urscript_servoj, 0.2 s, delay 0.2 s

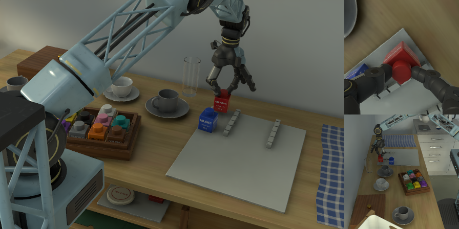R joints 27 56 26 70 -25 59 41, 876 -194 110, 0 0 -100, 77 -63 1, 26, tips 0 -25 175, 30 110 168, 0 23 177, -30 109 169. Torso joints 582. Base. Camera -494 -529 849, 79 31 -53, 40 -91 7
servoj([0.4761, 0.9816, 0.4535, 1.2158, -0.4403, 1.0336, 0.7100])
rq_move(212)
set_thumb([0.000, -0.025, 0.175])
set_index([0.030, 0.110, 0.168])
set_middle([0.000, 0.023, 0.177])
set_ring([-0.030, 0.109, 0.169])
set_torso([0.582])
set_base([0.000, 0.000, 0.0000])

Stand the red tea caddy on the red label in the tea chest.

servoj([0.4816, 0.8186, 0.4966, 1.3753, -0.4161, 1.0497, 0.7682])
rq_move(237)
set_thumb([0.000, -0.015, 0.172])
set_index([0.030, 0.097, 0.175])
set_middle([0.000, 0.008, 0.172])
set_ring([-0.030, 0.104, 0.172])
set_base([0.000, 0.000, 0.0004])
